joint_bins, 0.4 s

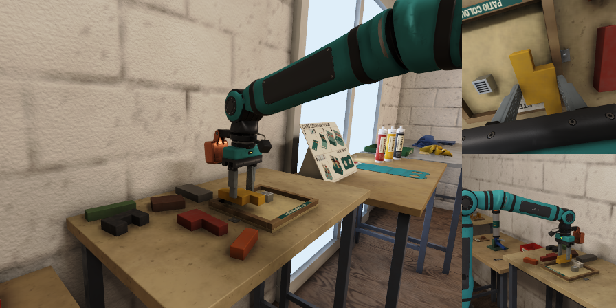R joints 15 -2 107 0 75 -13, 606 -144 912, 0 0 -100, 3 100 0, 59. Camera 187 400 1132, 64 -75 -17, -76 -65 3

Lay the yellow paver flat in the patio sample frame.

128 129 131 128 124 128 112
